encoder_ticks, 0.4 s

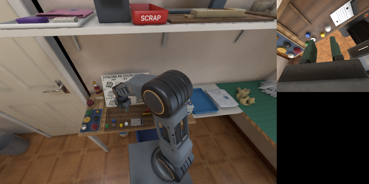R joints -31 17 116 -1 47 62, 398 204 184, 0 -1 -100, -50 -87 1, 35. Torso joints 521. Base. Camera 19 155 749, 68 -10 -73, -14 -99 0
1692,2237,3371,2042,2586,2749,35,521,0,0,2048

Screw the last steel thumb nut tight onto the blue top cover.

1554,2384,3304,2040,2504,2602,35,521,0,0,2048
